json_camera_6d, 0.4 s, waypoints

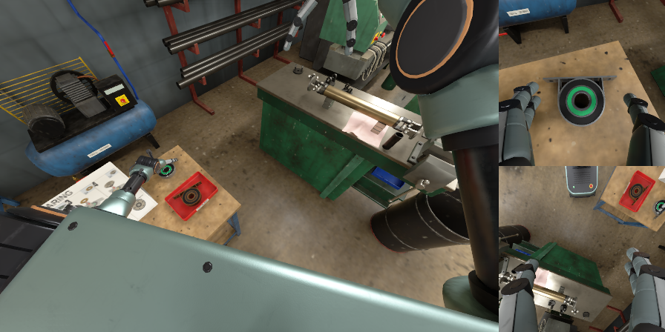R 169 -299 410, 0 54 84, -97 -20 13, 126, tips 0 -75 146, 12 74 147, -12 74 147. L -489 -6 927, -26 -1 97, 90 -37 24, 126, tips 0 72 146, 12 -71 146, -12 -71 147. Base. Camera 857, 0 -54 -84
{"right": {"position": [0.169, -0.299, 0.410], "rotation": [-0.244, 0.814, -0.528, -0.970, -0.205, 0.133], "gripper": 0.126, "thumb": [0.000, -0.075, 0.146], "index": [0.012, 0.074, 0.147], "middle": [-0.012, 0.074, 0.147]}, "left": {"position": [-0.489, -0.006, 0.927], "rotation": [-0.358, -0.928, -0.104, 0.897, -0.373, 0.237], "gripper": 0.126, "thumb": [0.000, 0.072, 0.146], "index": [0.012, -0.071, 0.146], "middle": [-0.012, -0.071, 0.147]}, "base": [0.000, 0.000, 0.000]}

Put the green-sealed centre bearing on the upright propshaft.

{"right": {"position": [0.169, -0.299, 0.410], "rotation": [-0.244, 0.814, -0.527, -0.970, -0.204, 0.133], "gripper": 0.126, "thumb": [0.000, -0.075, 0.146], "index": [0.012, 0.074, 0.147], "middle": [-0.012, 0.074, 0.147]}, "left": {"position": [-0.490, 0.023, 0.977], "rotation": [-0.415, -0.902, -0.120, 0.856, -0.432, 0.283], "gripper": 0.126, "thumb": [0.000, 0.073, 0.146], "index": [0.012, -0.071, 0.147], "middle": [-0.012, -0.071, 0.147]}, "base": [0.000, 0.000, 0.000]}
